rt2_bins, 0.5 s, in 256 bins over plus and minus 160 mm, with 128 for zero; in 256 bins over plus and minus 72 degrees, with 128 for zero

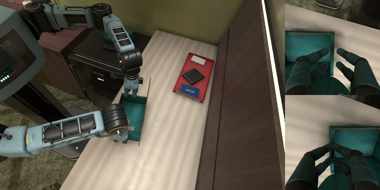R 591 -24 944, -2 12 -99, -24 96 12, 0, tips 19 -4 130, 19 5 130, -19 5 130, -19 -5 130. L 544 173 955, -1 0 -100, -23 97 0, 18, tips 19 17 131, 19 -17 131, -19 -16 131, -19 16 131. Base. Camera 711 -170 1534, -17 51 -84, 93 37 4

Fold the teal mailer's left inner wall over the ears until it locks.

0 128 128 128 128 128 128 255 128 128 128 128 128 128 128 128 128 128 128 128 128 130 126 128 128 128 251 129 120 128 128 134 128 128 135 128 128 122 128 128 128 128
